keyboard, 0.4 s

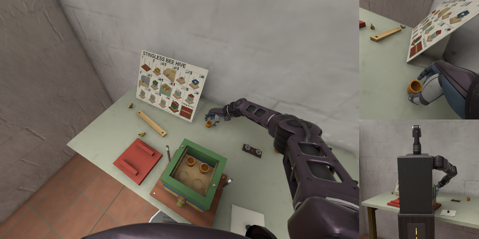R 165 613 444, -24 95 -19, -62 0 79, 25, tips 12 14 105, 13 65 106, 5 36 62, -9 34 56, -18 33 50. Base. Camera 647, 0 80 60, 100 0 0

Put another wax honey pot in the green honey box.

> f5 s1
